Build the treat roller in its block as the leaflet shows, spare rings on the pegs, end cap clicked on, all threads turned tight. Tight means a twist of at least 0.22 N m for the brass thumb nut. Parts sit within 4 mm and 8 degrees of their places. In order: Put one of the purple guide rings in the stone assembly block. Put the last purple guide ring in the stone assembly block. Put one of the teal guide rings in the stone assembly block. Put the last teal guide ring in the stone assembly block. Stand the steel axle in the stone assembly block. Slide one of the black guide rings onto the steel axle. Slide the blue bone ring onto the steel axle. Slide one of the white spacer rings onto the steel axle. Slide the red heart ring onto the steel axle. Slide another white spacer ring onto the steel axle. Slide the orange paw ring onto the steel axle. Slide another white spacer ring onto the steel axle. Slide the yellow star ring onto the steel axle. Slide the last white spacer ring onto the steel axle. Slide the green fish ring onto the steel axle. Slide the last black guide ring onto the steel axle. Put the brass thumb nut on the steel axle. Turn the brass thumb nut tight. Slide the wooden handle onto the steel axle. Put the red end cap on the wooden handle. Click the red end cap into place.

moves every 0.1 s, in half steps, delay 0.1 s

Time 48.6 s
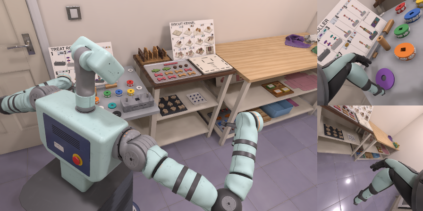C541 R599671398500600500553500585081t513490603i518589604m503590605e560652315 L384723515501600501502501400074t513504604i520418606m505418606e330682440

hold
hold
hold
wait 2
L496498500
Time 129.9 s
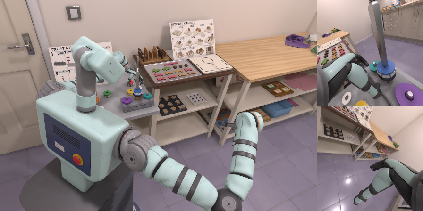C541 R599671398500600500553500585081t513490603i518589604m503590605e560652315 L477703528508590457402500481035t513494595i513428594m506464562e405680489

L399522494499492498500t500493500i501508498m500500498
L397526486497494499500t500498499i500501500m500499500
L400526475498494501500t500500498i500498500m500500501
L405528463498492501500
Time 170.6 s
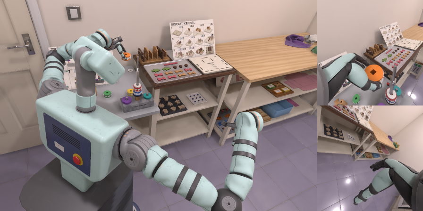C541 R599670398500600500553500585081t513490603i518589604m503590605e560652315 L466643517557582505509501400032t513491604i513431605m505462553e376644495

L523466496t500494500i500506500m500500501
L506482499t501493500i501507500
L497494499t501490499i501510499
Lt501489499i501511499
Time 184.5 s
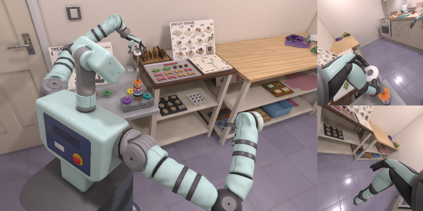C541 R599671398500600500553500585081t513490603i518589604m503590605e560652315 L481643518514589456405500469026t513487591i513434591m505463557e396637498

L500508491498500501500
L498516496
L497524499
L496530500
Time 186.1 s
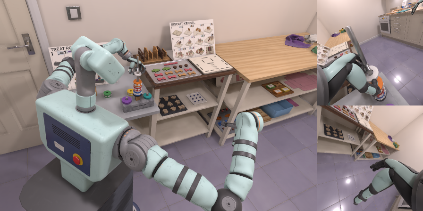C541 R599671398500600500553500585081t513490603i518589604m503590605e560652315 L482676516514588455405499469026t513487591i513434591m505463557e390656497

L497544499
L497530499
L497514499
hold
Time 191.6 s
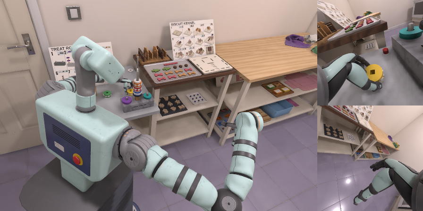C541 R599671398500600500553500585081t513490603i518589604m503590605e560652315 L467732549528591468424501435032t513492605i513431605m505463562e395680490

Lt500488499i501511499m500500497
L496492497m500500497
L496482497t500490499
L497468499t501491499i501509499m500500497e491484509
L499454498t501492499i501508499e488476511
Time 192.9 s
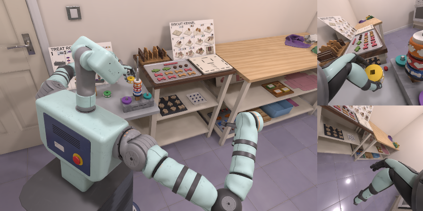C541 R599670398500600500553500585081t513490603i518589604m503590605e560652315 L469699543529591470426501432031t513491604i512432606m505463554e382664494

L503398476t501492500i501508499
L503398476498498501500t501493500i501507499
L504398475498496501500
L504400475t500491499i500508499
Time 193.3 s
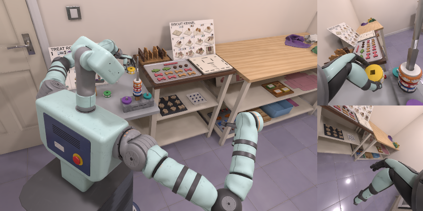C541 R599670398500600500553500585081t513490603i518589604m503590605e560652315 L470677538530591470428501430032t513492605i513432605m505462554e379653495

L503398476500498500500t500490499i500509499
L504398475500496500500
L505400472t500492500i501508500
L507406467499496498500t500494500i501506500
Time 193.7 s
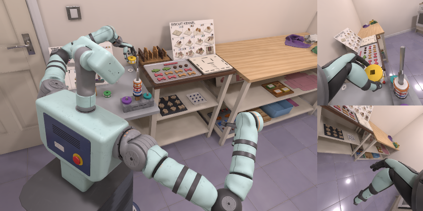C541 R599670398500600500553500585081t513490603i518589604m503590605e560652315 L471656533531591471430501428032t513491604i512432605m505462554e380642496

L507420462t500495500i501505500m500500501
L505440463500498500500t500494500m500501502
L503462473t501489499i501510499m500500501
L501482486t501488499i501511499
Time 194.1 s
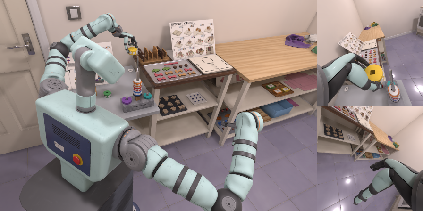C541 R599671398500600500553500585081t513490603i518589604m503590605e560652315 L474639525532591472432501427032t513492605i513432605m505462554e382633495

Lm500499498
Lt501490499
Lt500492499i500509499
L500498496t500493500i500507500
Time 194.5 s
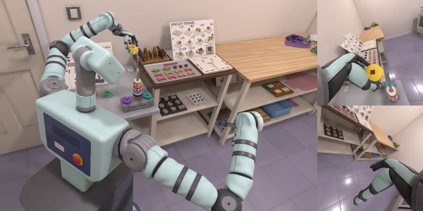C541 R599671398500600500553500585081t513490603i518589604m503590605e560652315 L474637524532590472432501427032t513491605i513432605m505462553e382632495

L510498485t500494500i500506500m500501501
L520500478t501495500i501505500
L525500475t501493499i501507499m500501502
L525500475501500497500t501489499i501511499m500500501
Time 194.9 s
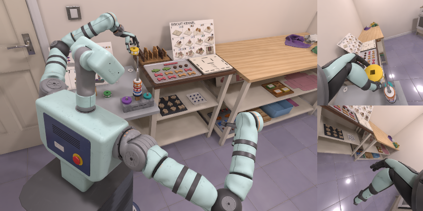C541 R599670398500600500553500585081t513490603i518589604m503590605e560652315 L477637521532590471432501427032t513492605i512432606m505463554e384632496

L517500481t500488499i501512499m500499500
L508502489t500490499i501510499m500499499
L500508496t500492500i501508499
L496518497t500493500i500506499
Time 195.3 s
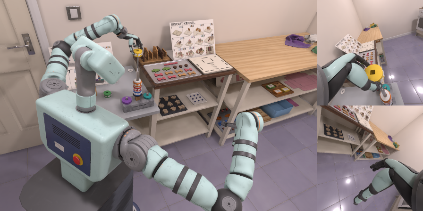C541 R599671398500600500553500585081t513490603i518589604m503590605e560652315 L481638518533590472432502427032t513491604i513432606m505462554e386632496

L497524499t500494500i500505500m500501500
L497532499m500501501
L497548499t501492500i501507500
L497560499t501490499i501510499
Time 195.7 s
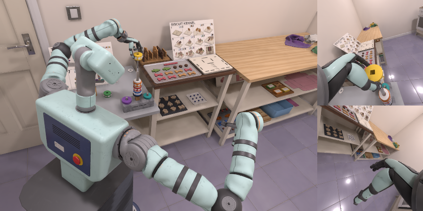C541 R599671398500600500553500585081t513490603i518589604m503590605e560652315 L481644517533590472432502427032t512492605i512431605m505463554e385635496

L497566499t501488499i501512499m500500499
L496562500
L496550500t501490499i501510499m500499498e493520499
L497538499t501492499i501509499
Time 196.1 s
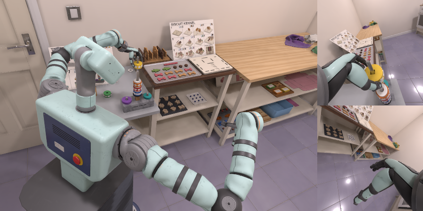C541 R599671398500600500553500585081t513490603i518589604m503590605e560652315 L481658517533590472432502427031t513491605i513432606m505463554e382642496

L498528496t501493499i501507499
L496528497t500494500m500500501
L497534499t500494500i500505500
L497542499t500495500m500501502
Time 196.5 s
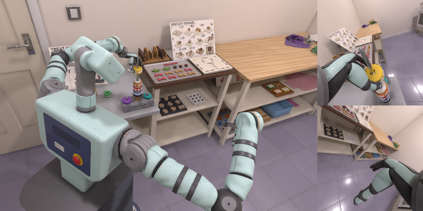C541 R599671398500600500553500585081t513490603i518589604m503590605e560652315 L481666517533590472432502427032t513492604i513432605m505462553e380645496

L497548499t500494500m500501502
L497546499t500491499i500508499
L497536499t500489499i501511499m500499500
L497522499m500499499
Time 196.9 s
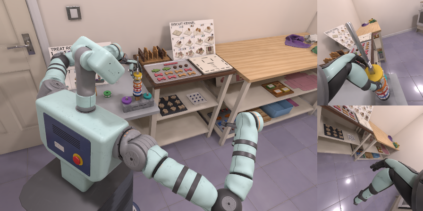C541 R599671398500600500553500585081t513490603i518589604m503590605e560652315 L481677518533590472432502427032t513492604i512432606m505463555e379651495

L497508499t500491500i501509499m500499498
Lt501493500i501507499
Lt501494500i501506500
Lt500494500m500501501
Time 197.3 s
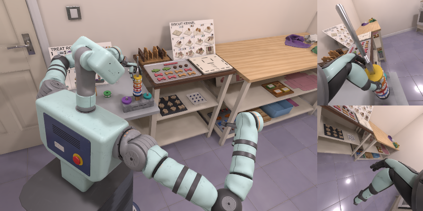C541 R599671398500600500553500585081t513490603i518589604m503590605e560652315 L481680518533590472432502427032t513492605i513432605m505462554e379652495

Lt500494500i500504500
Lt500498501i500499501m500501502
Lt500505501i500490501m500501504
Lt500513500i500486500m500501506
Lt500517498i500485498m500501506
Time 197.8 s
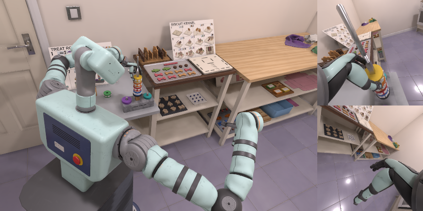C541 R599671398500600500553500585081t513490603i518589604m503590605e560652315 L481680518533590472432502427034t513492605i513429606m505463555e379652495

L499498498i500488497m500500505
Lt500508498
Lt500504499
hold
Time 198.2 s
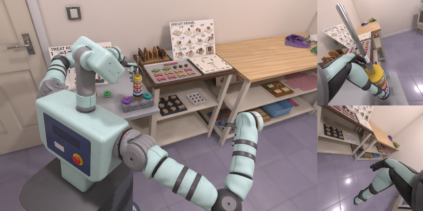C541 R599671398500600500553500585081t513490603i518589604m503590605e560652315 L481680517533590472432502427058t513508604i513412604m505464562e379652495

hold
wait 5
L485488510t500491500i500510499
L471480523t500487496i500516491
L460480531t500484490i500516489
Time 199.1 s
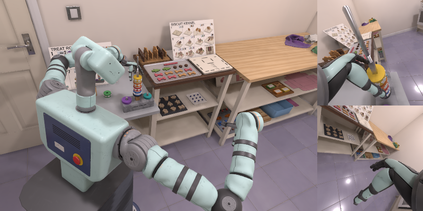C541 R599671398500600500553500585081t513490603i518589604m503590605e560652315 L480679519533590472432502427053t513506604i513417604m505464562e379652495

L451478536500502500500t500487491i500508494
L444468526500506500500t501489498i501508500m500500498
L437454514500510500500t500499496i500501497m500499500
L428442505500514500500t500498499i500503499
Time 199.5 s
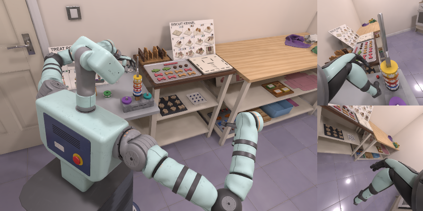C541 R599671398500600500553500585081t513490603i518589604m503590605e560652315 L469673525532590471430502429030t513490596i513431597m505464562e372649493

L422434499500516500500t500490497i501509497m500500498
L419432499498518501500t500501497i500498498m500500501
L420432500498518501500t500497500i500503498m500500499
L420432500500518500500t500505497i499495497m500500502
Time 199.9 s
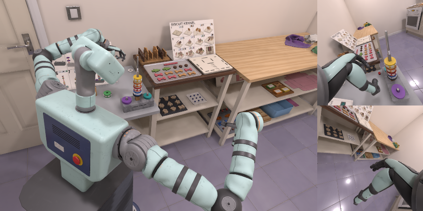C541 R599670398500600500553500585081t513490603i518589604m503590605e560652315 L452660525528590467422502438025t513486593i513435593m505463561e362642489

L420432500500518500500t500504499i500496500m500500501
L419430499498518501500i500495500
L419430499498518501500
L422434499498516501500
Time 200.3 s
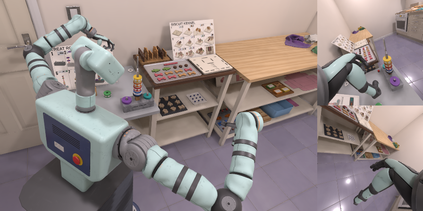C541 R599670398500600500553500585081t513490603i518589604m503590605e560652315 L434645525524590464414502449031t513491592i513430592m505463563e355635484

L427438499500516500500
L443448499501514502500
L459464500499510503500e514514513
L477482499e515524515
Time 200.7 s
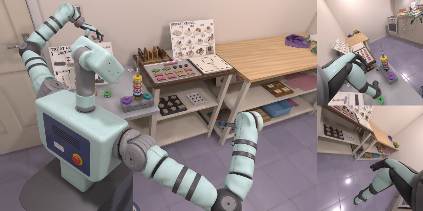C541 R599670398500600500553500585081t513490603i518589604m503590605e560652315 L420633525520590462409502458032t513491592i513430592m505463563e353630481

Le510514510
L499498498
hold
hold
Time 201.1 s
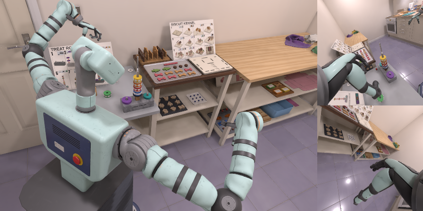C541 R599670398500600500553500585081t513490603i518589604m503590605e560652315 L419632525519590461409501459032t513491592i513430592m505463563e355633483

hold
hold
L499498498
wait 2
B501500499
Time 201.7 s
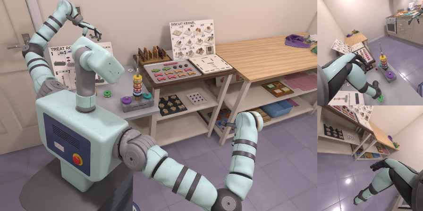C541 R599670398500600500553500585081t513490603i518589604m503590605e560652315 L419632525518590461409501459032t513491592i513430592m505463563e355633483

B508496493
B521489482
B534482472
B542478465
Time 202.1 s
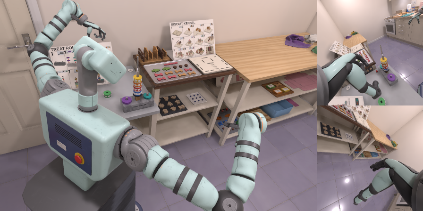C541 R604669395501600500556499583081t513490603i518589604m503590605e563652314 L428631528518590461407502463032t513491592i513430592m505463563e362633488

B544477463
B541479466
B531485475
B516492486
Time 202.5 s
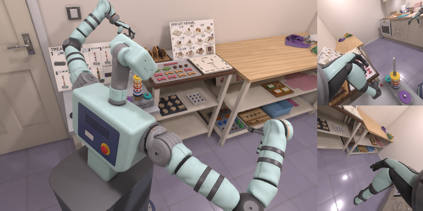C541 R627672389499600500564501577081t513490603i518589604m503590605e574652311 L467632540512590458404500473032t513491592i513430592m505463563e393633505

B508496492
B516495488
B531491477
B543487468
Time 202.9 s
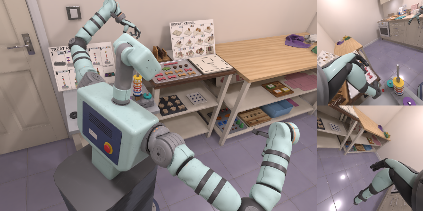C541 R629668383501600501567499574081t513490603i518589604m503590605e578653310 L474630540512590459403503476032t513491592i513430592m505463563e404632511

B548485464
B547485465
B539488471
B525492480
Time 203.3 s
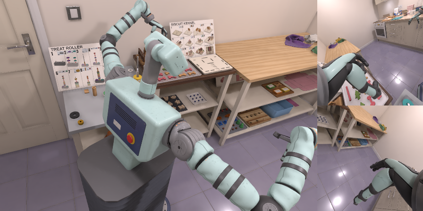C541 R651672379499600499575501567081t513490603i518589604m503590605e587652309 L514633552506590457401500487032t513491592i513430592m505463563e436633527

B510497492
hold
hold
hold
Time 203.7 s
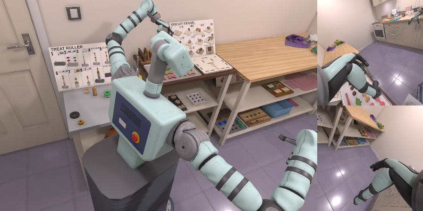C541 R652670376500600500576500565081t513490603i518589604m503590605e590653308 L518631551506590457401501489032t513491592i513430592m505463563e445632531

hold
hold
hold
hold
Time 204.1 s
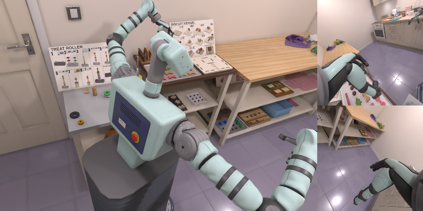C541 R653671376499600500576500565081t513490603i518589604m503590605e590652309 L520632552505590457401501489032t513491592i513430592m505463563e446633532

hold
hold
L489512508500492500500
L474526519500482500500
